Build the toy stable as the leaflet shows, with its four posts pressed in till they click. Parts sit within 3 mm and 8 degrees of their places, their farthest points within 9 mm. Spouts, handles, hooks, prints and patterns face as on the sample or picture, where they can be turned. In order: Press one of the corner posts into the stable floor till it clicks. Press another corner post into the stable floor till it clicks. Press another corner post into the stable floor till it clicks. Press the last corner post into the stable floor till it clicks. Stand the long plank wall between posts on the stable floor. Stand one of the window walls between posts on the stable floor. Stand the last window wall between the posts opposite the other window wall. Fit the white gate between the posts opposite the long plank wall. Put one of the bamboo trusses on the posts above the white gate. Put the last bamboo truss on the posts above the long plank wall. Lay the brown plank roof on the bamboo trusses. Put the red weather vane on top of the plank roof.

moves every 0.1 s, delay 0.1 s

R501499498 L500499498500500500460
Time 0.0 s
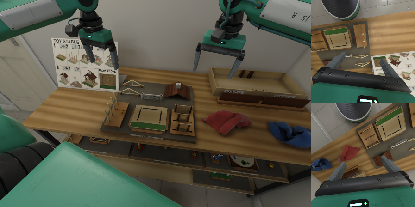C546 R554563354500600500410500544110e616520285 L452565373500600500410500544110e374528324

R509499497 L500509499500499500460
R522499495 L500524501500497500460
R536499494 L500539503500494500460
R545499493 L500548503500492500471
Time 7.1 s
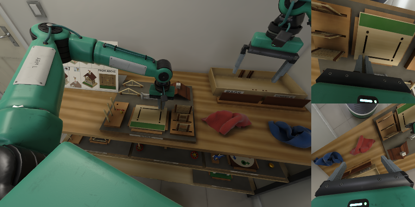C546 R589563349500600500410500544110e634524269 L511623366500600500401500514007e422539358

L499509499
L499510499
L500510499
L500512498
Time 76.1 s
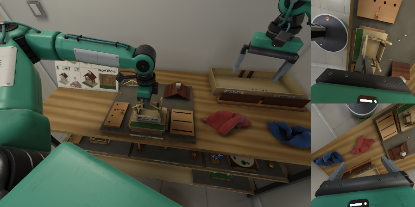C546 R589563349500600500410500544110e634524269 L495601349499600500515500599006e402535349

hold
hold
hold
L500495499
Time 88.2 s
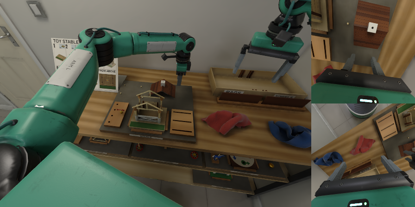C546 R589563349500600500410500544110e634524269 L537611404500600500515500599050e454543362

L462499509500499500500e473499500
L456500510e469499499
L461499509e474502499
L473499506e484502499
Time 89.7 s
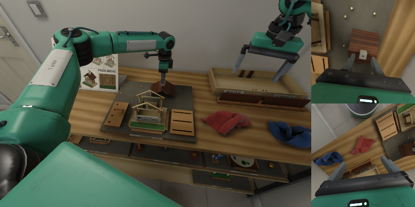C546 R589562349500600500410500544110e634524269 L515614410500600500514500599050e436545362

L499514499
L499508499
hold
hold
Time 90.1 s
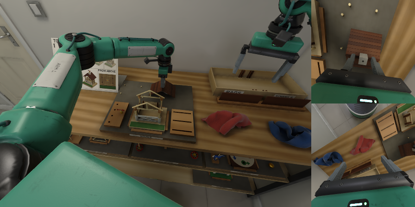C546 R589563349500600500410500544110e634524269 L515619410500600500514500599050e436547362

hold
hold
L500499499500500500460
L500499499500500500460
L500499498500500500460
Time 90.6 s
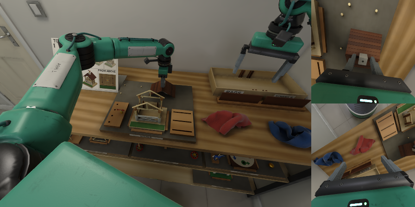C546 R589563349500600500410500544110e634524269 L515619410500600500514500599024e436547362

L500498498500500500477
hold
hold
L500499499
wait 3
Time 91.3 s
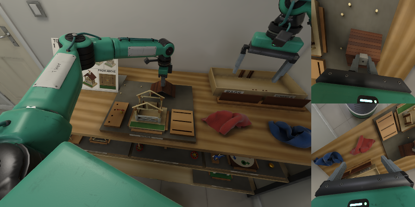C546 R589563349500600500410500544110e634524269 L515619410500600500514500599024e436547362

L500487499
L500474499
L499460496e501482499
L498452492e497477497
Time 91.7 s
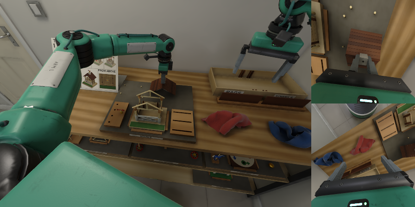C546 R589563348500600500410500544110e634524269 L515609410500600500514500599024e435542361

L494451483e489477495
L490457473e483481494
L486467463e477486493
L484475456e472489491
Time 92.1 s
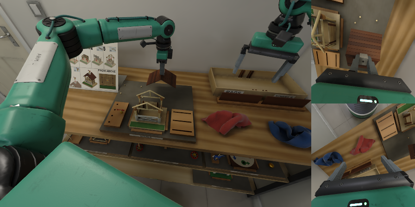C546 R589563349500600500410500544110e634524269 L512593402500600501514499599024e429535359

L483482452e471491490
L482486451e473494490
L482488450e474496490
L482489450e476498490
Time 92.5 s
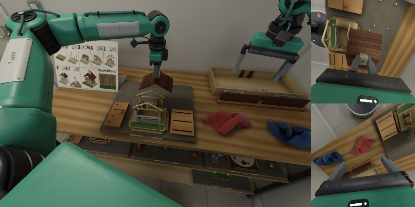C546 R589563349500600500410500544110e634524269 L503585379500600501514499599024e413530353

L482493450e477500490
L483499453e481502491
L488508466e486503494
L494515481
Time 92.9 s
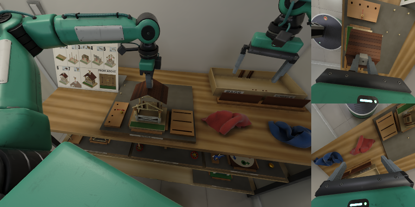C546 R589563349500600500410500544110e635524269 L496585361500600501514499599024e404530349

L498513492
L500506497
hold
L500500498
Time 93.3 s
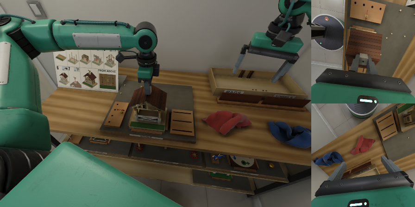C546 R589563349500600500410500544110e634524269 L496588359500600500514500599024e403531349

hold
hold
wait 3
L501501499
L501503499500501500500
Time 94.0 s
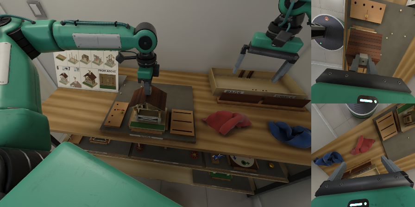C546 R589563349500600500410500544110e634524269 L496589359500600500514500599024e403531349

L501505499
L500506499
L500508498
L500508498
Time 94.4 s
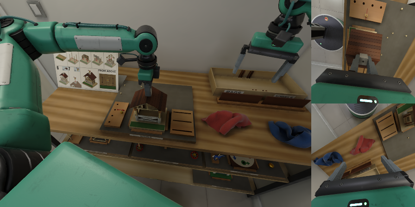C546 R589563349500600500410500544110e634524269 L496591359500600500515500599024e403532349

L500505498
hold
L500501499
hold
L500499499
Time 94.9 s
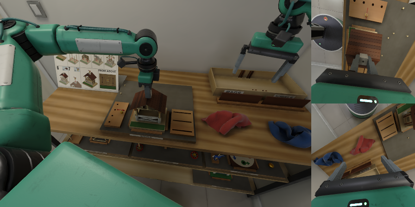C546 R589563349500600500410500544110e634524269 L496593359500600500515500599024e403533350

hold
hold
hold
L500499499500500500519
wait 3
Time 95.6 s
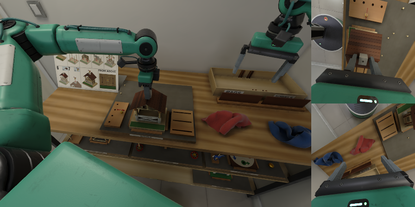C546 R589563349500600500410500544110e634524269 L496593359500600500515500599043e403533350

hold
L490499499
L476500500
L463505501
L455511502
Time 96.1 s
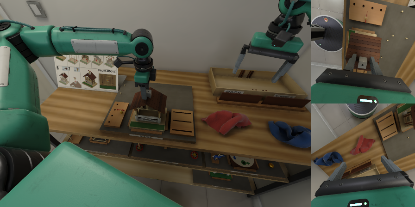C546 R589563349500600500410500544110e634524269 L489594359500600500515500599043e394536345

L452517503
L454521503e465516473
L460529501e470516475
L468536501e478515480
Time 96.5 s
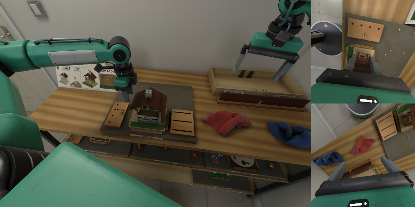C546 R589563349500600500410500544110e635524269 L471601361500600500515500599043e381542336

L478542500
L488543500
L495537499
L498527499
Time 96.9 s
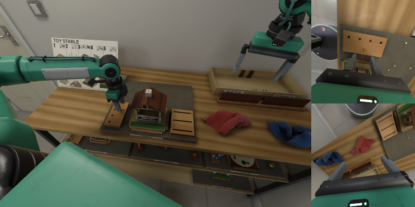C546 R589562349500600500410500544110e635524269 L460621362500600500515500599043e374549330

L500514498
L500505498
hold
hold
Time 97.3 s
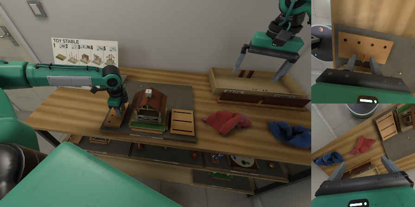C546 R589562349500600500410500544110e635524269 L460626362500600500515500599043e375550330

hold
hold
L501498499
L502498499
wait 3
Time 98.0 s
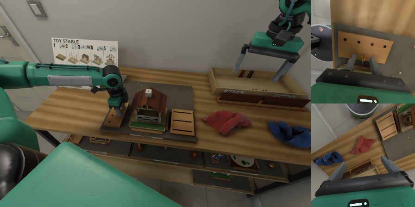C546 R589562349500600500410500544110e635524269 L461626362500600500515500599043e375550330

L500499498500500500460
L500499498500500500460
L500499499500500500460
hold
hold
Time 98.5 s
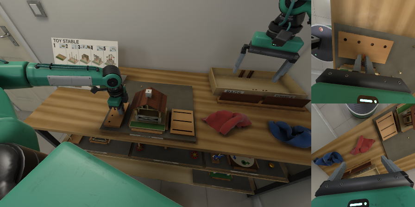C546 R589562349500600500410500544110e635524269 L460626362500600500515500599012e375550330

hold
hold
L501488499
L502476499
L508464498
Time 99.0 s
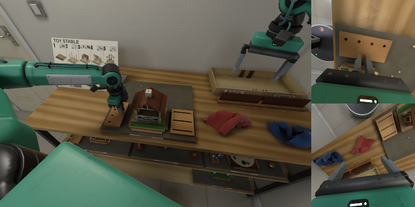C546 R589562349500600500410500544110e635524269 L461621362500600500515500599012e375549330

L515457497e510485509
L523455497
L529457497
L532459497
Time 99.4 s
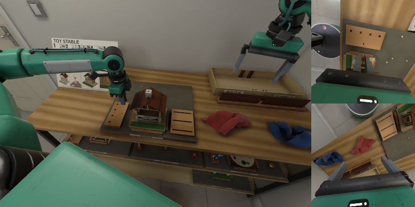C546 R589562349500600500410500544110e635524269 L468605361500600500515500599012e378545333

L534460497
L535461496
L535463496
L536465496e534477518
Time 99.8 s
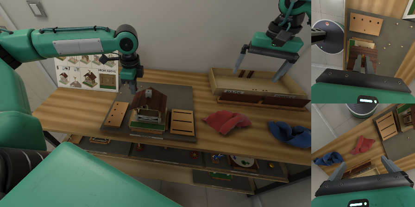C546 R589562349500600500410500544110e634524269 L484586360499600500515500599012e393534343

L535471496e534478516
L527487496e526487512
L516503497
L506507499
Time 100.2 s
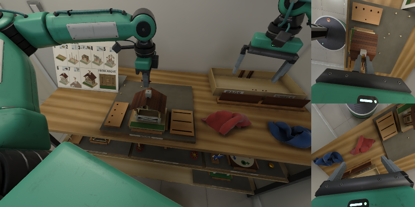C546 R589563349500600500410500544110e634524269 L496581359499600500515500599012e403529349

L501505499
hold
L500500499
L500500499
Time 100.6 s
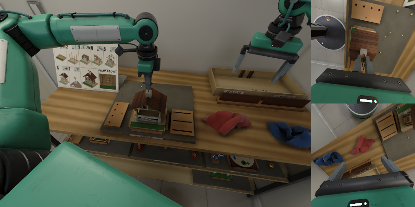C546 R589563349500600500410500544110e635524269 L496582359500600500515500599012e404529349

hold
hold
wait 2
L500501499
L500503499501500500500
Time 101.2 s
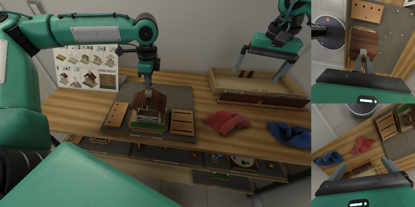C546 R589563349500600500410500544110e635524269 L496583359500600500515500599012e403529349

L500505498
L500506498
L500508499
L500508499
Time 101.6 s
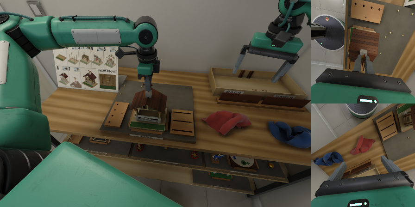C546 R589563349500600500410500544110e635524269 L496585359500600501515499599012e403530349

L500505498
hold
hold
L500501499500500500534
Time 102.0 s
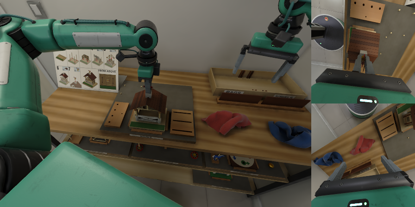C546 R589563349500600500410500544110e635524269 L496587359500600501515499599012e403531349

hold
hold
hold
L500496498
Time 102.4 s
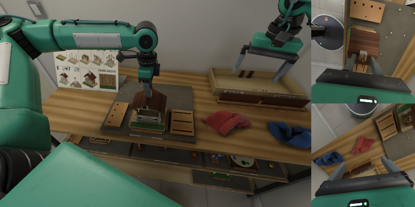C546 R589563349500600500410500544110e635524269 L496588359500600501515499599046e403532349

L500487498
L500477499
L500466499e503485497
L496461499
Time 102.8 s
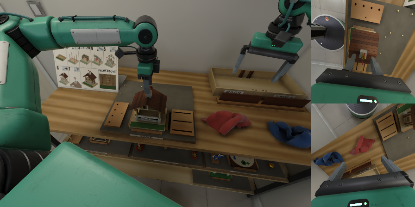C546 R589563349500600500410500544110e635524269 L496583359500600501515499599046e403530349

L482467499
L467477500
L460487500
L460493500
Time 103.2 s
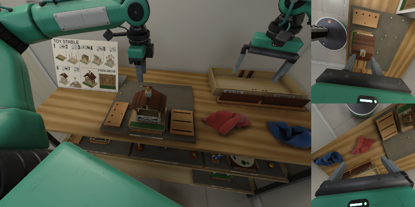C546 R589563349500600500410500544110e634524269 L488569359500600501515499599046e396527344

L468496500
L478497500
L489498499
hold
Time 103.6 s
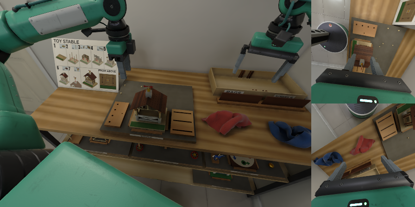C546 R589563349500600500410500544110e635524269 L475567360500600501515499599046e386531338

hold
hold
hold
hold
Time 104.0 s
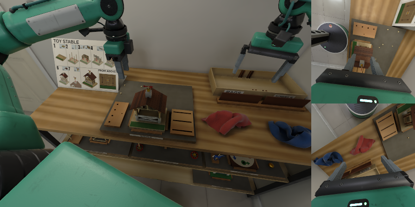C546 R589563349500600500410500544110e635524269 L474567360500600501515499599046e385532337

hold
hold
hold
hold
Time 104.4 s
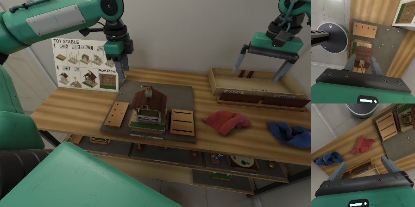C546 R589563349500600500410500544110e635524269 L474567360500600501515499599046e385532337

hold
hold
hold
hold
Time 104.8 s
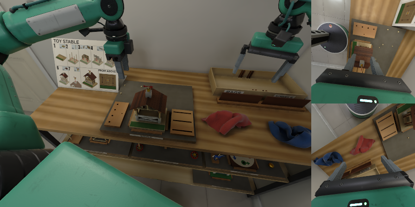C546 R589563349500600500410500544110e635524269 L474567360500600501515499599046e385532337

done
